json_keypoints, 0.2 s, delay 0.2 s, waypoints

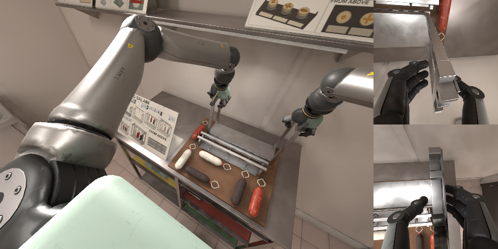R 744 -135 1126, 43 -7 -90, 0 -100 8, 32, tips 0 -25 145, 23 24 146, 0 24 146, -23 24 146. L 745 242 1122, 42 17 -89, 1 98 19, 31, tips 0 26 145, 23 -23 147, 0 -23 147, -23 -23 147. Base. Camera 125 44 1588, 58 37 -72, 54 -84 0
{"right": {"points": [692.4, -126.3, 1233.7, 743.6, -109.1, 1123.5, 743.6, -160.7, 1127.6], "thumb": [0.0, -25.3, 144.8], "index": [23.0, 24.3, 146.3], "middle": [0.0, 24.2, 146.3], "ring": [-23.0, 24.2, 146.3]}, "left": {"points": [693.8, 222.3, 1229.3, 745.0, 267.2, 1127.3, 744.5, 217.4, 1117.7], "thumb": [0.0, 25.6, 144.8], "index": [23.0, -22.8, 146.5], "middle": [0.0, -22.8, 146.5], "ring": [-23.0, -22.8, 146.5]}, "base": [0.0, 0.0, 0.000]}

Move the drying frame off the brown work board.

{"right": {"points": [691.4, -125.8, 1233.7, 743.3, -116.0, 1124.2, 743.0, -155.2, 1127.6], "thumb": [0.0, -17.7, 144.8], "index": [23.0, 18.2, 146.3], "middle": [0.0, 18.1, 146.3], "ring": [-23.0, 18.1, 146.3]}, "left": {"points": [693.7, 222.7, 1228.2, 745.8, 260.5, 1125.3, 745.1, 224.3, 1118.3], "thumb": [0.0, 18.1, 144.7], "index": [23.0, -15.1, 146.5], "middle": [0.0, -15.1, 146.5], "ring": [-23.0, -15.1, 146.5]}, "base": [-0.1, -0.2, 0.000]}
